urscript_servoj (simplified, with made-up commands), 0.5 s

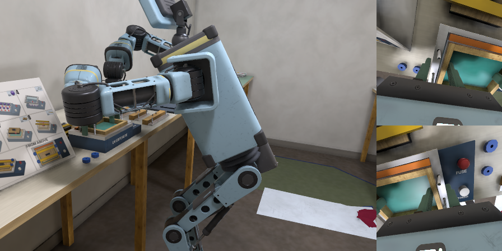R joints 142 10 -113 111 -75 65 107, 397 -1 872, -1 -1 -100, -23 -97 1, 32. L joints 110 44 -79 120 84 -96 -118, 438 171 872, 1 -1 -100, -23 -97 0, 40. Torso joints 359. Base. Camera -10 1227 1250, 7 -95 -29, -99 -9 6
right: servoj([2.4854, 0.1718, -1.9807, 1.9371, -1.3045, 1.1428, 1.8596])
right: rq_move(180)
left: servoj([1.9160, 0.7621, -1.3836, 2.0961, 1.4734, -1.6795, -2.0540])
left: rq_move(161)
set_torso([0.359])
set_base([0.000, 0.000, 0.0000])

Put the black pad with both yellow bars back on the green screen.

right: servoj([2.5096, 0.1791, -1.9522, 1.9337, -1.2717, 1.1726, 1.8472])
right: rq_move(147)
left: servoj([1.9386, 0.7590, -1.3641, 2.0993, 1.5052, -1.7028, -2.0464])
left: rq_move(148)
set_base([0.000, 0.000, 0.0002])
